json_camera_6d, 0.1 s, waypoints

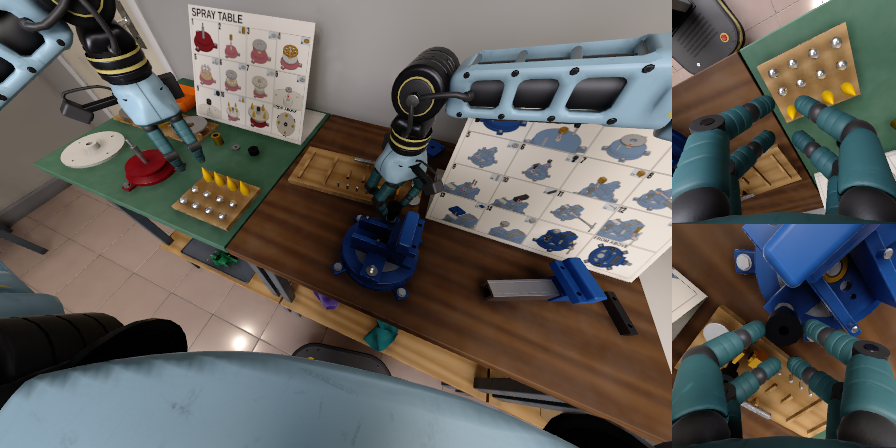R 112 -51 465, 0 56 83, -91 34 -23, 31, tips 18 -23 130, 19 24 131, -19 10 128, -19 -11 127. L -277 -126 412, 0 56 83, -66 -63 42, 16, tips 19 17 131, 19 -16 131, -19 -16 131, -19 16 131. Base. Camera 453, 0 -56 -83
{"right": {"position": [0.112, -0.051, 0.465], "rotation": [0.416, 0.757, -0.505, -0.909, 0.345, -0.232], "gripper": 0.031, "thumb": [0.018, -0.023, 0.130], "index": [0.019, 0.024, 0.131], "middle": [-0.019, 0.010, 0.128], "ring": [-0.019, -0.011, 0.127]}, "left": {"position": [-0.277, -0.126, 0.412], "rotation": [-0.755, 0.546, -0.364, -0.656, -0.626, 0.422], "gripper": 0.016, "thumb": [0.019, 0.017, 0.131], "index": [0.019, -0.016, 0.131], "middle": [-0.019, -0.016, 0.131], "ring": [-0.019, 0.016, 0.131]}, "base": [0.000, 0.000, 0.000]}

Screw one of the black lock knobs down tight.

{"right": {"position": [0.103, -0.043, 0.460], "rotation": [0.915, 0.338, -0.221, -0.404, 0.760, -0.509], "gripper": 0.026, "thumb": [0.019, -0.023, 0.131], "index": [0.019, 0.022, 0.131], "middle": [-0.019, 0.018, 0.131], "ring": [-0.019, -0.019, 0.131]}, "left": {"position": [-0.277, -0.126, 0.412], "rotation": [-0.755, 0.548, -0.360, -0.656, -0.622, 0.427], "gripper": 0.015, "thumb": [0.018, 0.016, 0.131], "index": [0.019, -0.016, 0.131], "middle": [-0.019, -0.016, 0.131], "ring": [-0.019, 0.016, 0.131]}, "base": [0.000, 0.000, 0.001]}
